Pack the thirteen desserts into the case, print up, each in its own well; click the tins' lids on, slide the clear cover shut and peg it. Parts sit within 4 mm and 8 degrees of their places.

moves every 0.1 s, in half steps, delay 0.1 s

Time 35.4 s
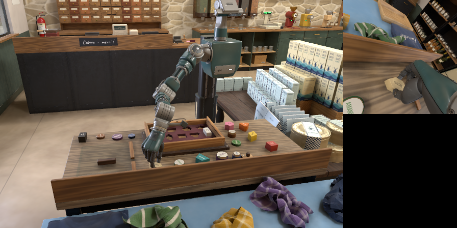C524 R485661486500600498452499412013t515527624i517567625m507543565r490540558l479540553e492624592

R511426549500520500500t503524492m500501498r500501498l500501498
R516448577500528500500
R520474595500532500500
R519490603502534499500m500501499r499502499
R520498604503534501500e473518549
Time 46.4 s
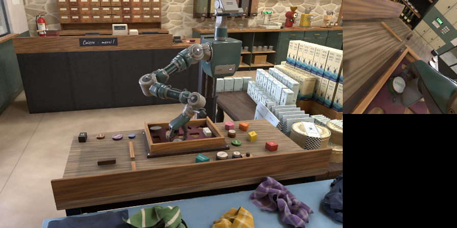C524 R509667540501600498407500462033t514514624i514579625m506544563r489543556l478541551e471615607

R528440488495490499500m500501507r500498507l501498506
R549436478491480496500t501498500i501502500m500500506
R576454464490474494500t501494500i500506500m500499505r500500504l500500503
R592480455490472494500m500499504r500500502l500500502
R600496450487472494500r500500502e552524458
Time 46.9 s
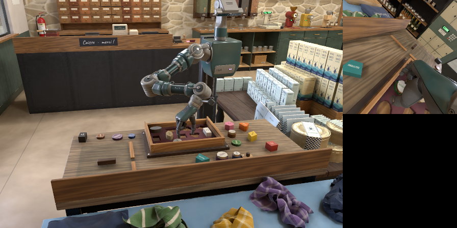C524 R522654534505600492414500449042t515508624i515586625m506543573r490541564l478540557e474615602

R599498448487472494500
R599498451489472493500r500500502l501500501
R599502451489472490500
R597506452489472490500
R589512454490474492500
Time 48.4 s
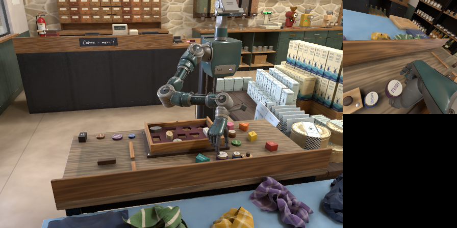C524 R560662513520596482439498421046t515505624i515589625m506544574r490541566l479539559e497625589

R499538503499500498500t500508500i500492500
R501528502t500512500i500488500
R502514503t499506500i500494500
Rt500505500i501495500m500500499r500500499
Rt500511499i501489499m500500497r500500497l500500498
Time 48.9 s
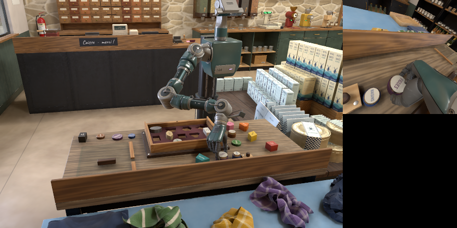C524 R560669514521596482439499421034t515513625i515580625m506544574r490541566l479539559e497628591

Rt501518497i502481497
Rt501518497i502481497m500500497r500500497l501500497
Rt501521496i502478496m500500497r500500497
Rm500500497l501501498
Rt502520497m500500497r500500497l500500498
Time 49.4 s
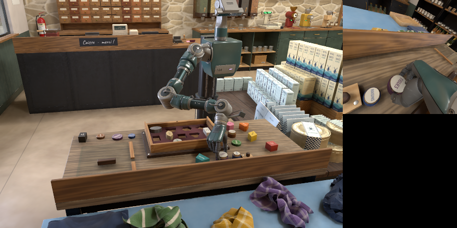C524 R560669514521596482439499421031t515515624i515579625m506544570r490541562l479539556e497628591

R501496502m500500497l500500498
R501482502
R501462502m500500497r500501497l500501498
R501434502
R502414503e495470480
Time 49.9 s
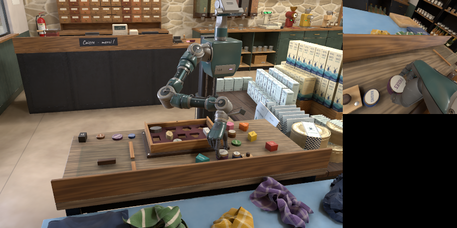C524 R560664514521596482439499421031t515515624i515579625m506544565r490541559l478540553e497627591

R498406515m500501498r500501498l500501498e490466483
R493414535e483470491
R487444564e467482511
R480476588
R477494602
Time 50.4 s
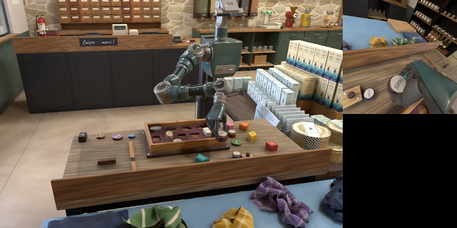C524 R558645523521596482439499421032t516515624i515579625m506545563r490542556l478542551e493620589

R476500605
R479510601
R481522593e456496540
R488550563e468502536
R495576531e482512532
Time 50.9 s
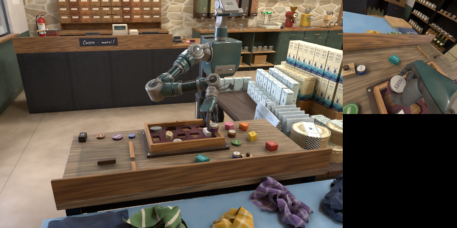C524 R552648548521596482439498421032t516515624i515579625m506545563r490542556l478542551e480620599

R500572512
R500550504
R502524503
R502508503
hold
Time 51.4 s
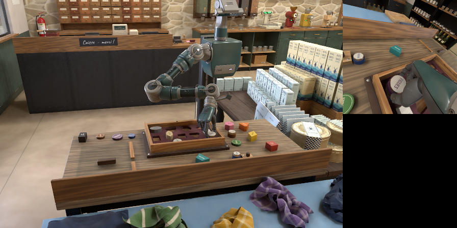C524 R551662550521596482439499421032t516515624i515579625m506545563r490542556l478542551e478624604

hold
hold
hold
R500498500
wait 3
R501508506498500501500
R501518509496500500500
R502522508
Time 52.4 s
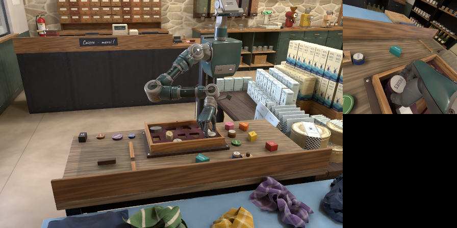C524 R551662549521596482439499421032t516515624i515579625m506545563r490542556l478542551e478624605

R500520504
R501512502
R501504502
hold
hold
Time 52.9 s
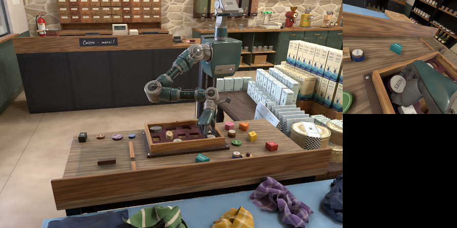C524 R551666550521596481439498421032t516515624i515579625m506545563r490542556l478542551e478625606

R501500502t500511499i501489499
R501502502t500501500i500499500
Rt500499500i500501500
R502500503t500499500i500502500
Rt500498500i500502500
R502496503t500497500i500502500
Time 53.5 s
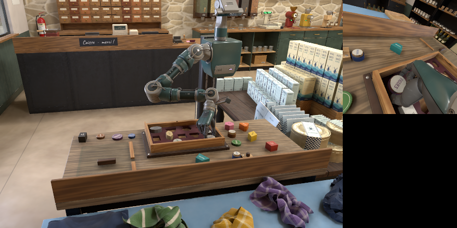C524 R551667550521596481439498421035t516513624i515581625m506545563r490542556l478542551e478625606

R502482503t500493500i500505500m500499504r500500503l500499503
R501462502t500495500i500504500m500498507r500499504
R503434501m500498508r500497505l501498506e497478483
R509416499500498500500t499504500i500497500m500500508r500499508l501498507e502474473
R535424496502486503500t500504500m500501505r500500506l501499505
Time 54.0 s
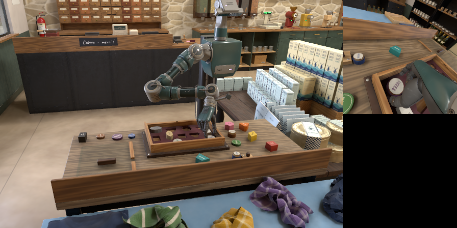C524 R551659550521596481438498421042t515507625i515586625m506543569r490541560l478540554e478623605

R562446491504472507500t500510500i501491500m500501501r500501502l500500501
R584470485505466509500t500502500i500498500m500500501r500500501l500500501
R593488484505464509500t500506499i501493499m500500499r500500499l501500500
R598498486505464509500t500498500i500502500m500500501r500500501l500500501
R598500486505464509500e568502457
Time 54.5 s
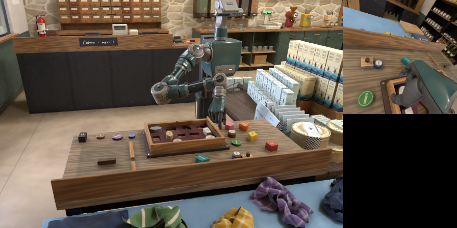C524 R567647547519598489458497409032t515514624i515579625m506543574r490540565l479539559e490624593

R598500486502464508500e567496460
R596500485502464508500
R597500487502464508500
R597498487501464509500
R598498486499464510500
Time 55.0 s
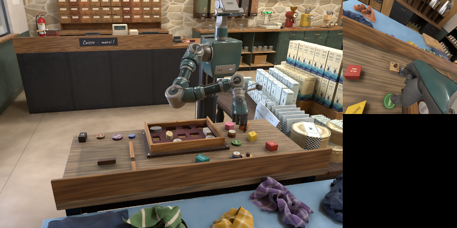C524 R592648543513599497490499401034t515513625i515581626m506543574r490540566l478539560e509624582

R598498486499464510500
R597498487498464508500e571478474
R595502488500464507500
R582520489498468508500
R563540493497472507500
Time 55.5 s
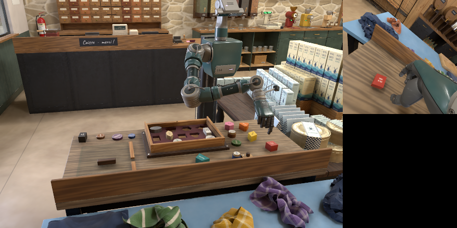C524 R617648539504600500523499403034t515513625i515581626m506543574r490540566l478539560e529620575

R536548497498484504500
R512542500500494500500
R499526503
hold
hold
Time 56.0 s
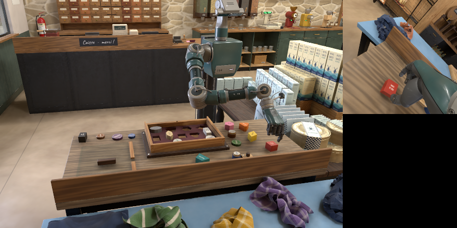C524 R626657537500600500536500407034t515513625i515581626m506543574r490540566l478539560e535622576

hold
R503516505497500499500
R504534507t500503500i500497500
R502546508t500509500i500492500
R502542503t500512500i500488500
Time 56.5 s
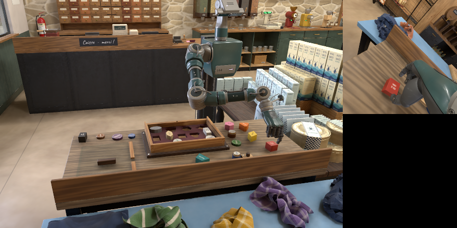C524 R626661538501600499536498407034t515513625i515581626m506543574r490540566l478539560e535624578

R501526502t500503500i500497500
Rt501510498i501490498m500500498r500500498l501500499
Rt501519495i502482495m500500497r500500497l501500497
Rt502525493i503475493m500500497
Rm500500497r500500497l501500497
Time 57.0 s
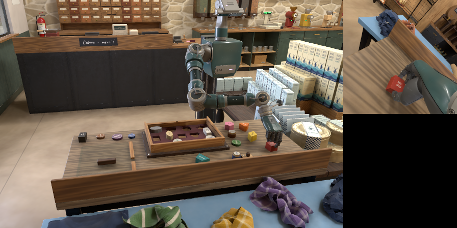C524 R626667538501600499536498407021t515522624i515572625m506544573r490540564l479539559e535626579

Rt502525493i503475493m500500497r500500497l501500497
Rm500500497
Rm500500497r500500497l500500498
R501496502m500500497l500500498
R501480502
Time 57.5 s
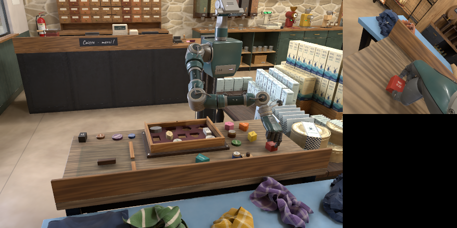C524 R626667538501600499536498407020t515522624i515572625m506544567r490540560l479539554e535626579

R499460503m500500497r500501498l500501498e500480488
R491434505498502501500e494470482
R479420508e484468481
R450430514500502500500m500501498r499501499l500501499e458474488
R421454519503504501500
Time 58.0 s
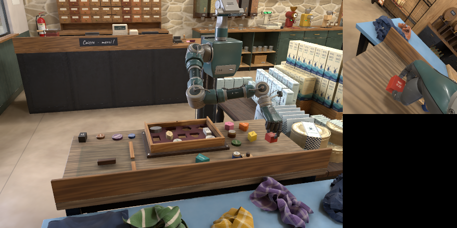C524 R623653539501600498535497406020t515522624i515572625m506544564r490541557l479540552e533621576

R402478523
R396492525501504502500r500501499l500501499
R396500525500504500500
R397500526500504500500
R396500525501504502500e397482538
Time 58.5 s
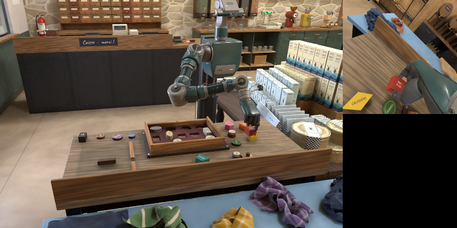C524 R596648544501600498531498405021t515522624i515572625m506545563r490542556l478542551e510620580

R396498525501504502500e397474543
R398500524501504502500e397468550
R396500525
R396498525500504500500
R397498526502504499500
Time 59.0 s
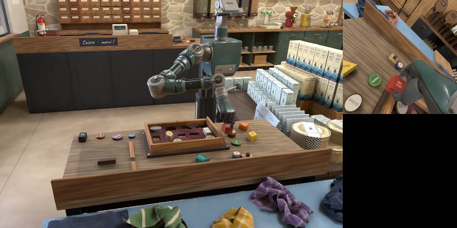C524 R569649550501600498528498404021t515522624i515572625m506545563r490542556l478542551e483613592

R398498524503504501500
R396498525501504502500
R396500525500504500500
R396498525500504500500
R396500525501504502500
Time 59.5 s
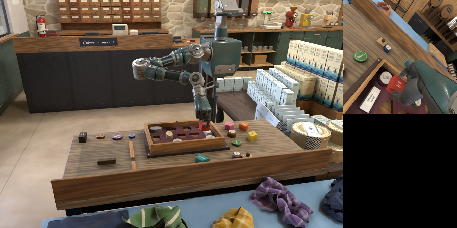C524 R541649556501600499525499403021t515522624i515572625m506545563r490542556l478542551e460595613

R399504525501504502500
R408522522500504500500
R422540518500504500500
R453548511
R480542505
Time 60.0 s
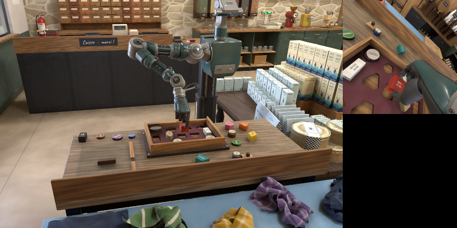C524 R517654561500600499521499402021t515522624i515572625m506545563r490542556l478542551e453570631

R498526504
hold
hold
hold
R504508502501500497500
R506518506502500496500
